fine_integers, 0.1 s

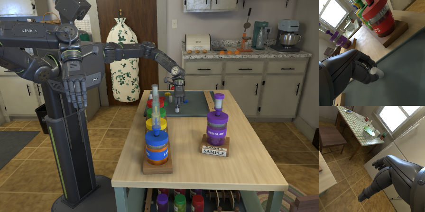R 478 -308 1185, 0 0 -100, 79 -62 0, 81, tips 13 -10 103, 18 89 104, 3 90 105, -11 90 102, -24 88 86. L 452 358 906, 0 0 -100, -56 83 0, 16, tips 12 -24 105, 21 -52 106, 6 -52 105, -8 -34 52, -17 -33 47. Base. Camera 1059 -750 1447, -51 77 -39, 84 54 -2
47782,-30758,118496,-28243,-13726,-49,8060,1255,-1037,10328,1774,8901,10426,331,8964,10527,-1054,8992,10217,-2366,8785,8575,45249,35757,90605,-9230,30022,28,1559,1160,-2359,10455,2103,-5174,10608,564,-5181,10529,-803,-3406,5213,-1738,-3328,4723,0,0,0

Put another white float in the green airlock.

47761,-30766,118510,-28246,-13728,-56,8060,1252,-1034,10329,1776,8898,10428,330,8961,10529,-1056,8989,10218,-2367,8783,8577,45451,34809,95221,-9229,30009,28,99,1348,-3432,10215,1947,-4510,10472,547,-4918,10402,-806,-3406,5117,-1700,-3375,4669,2,-3,2
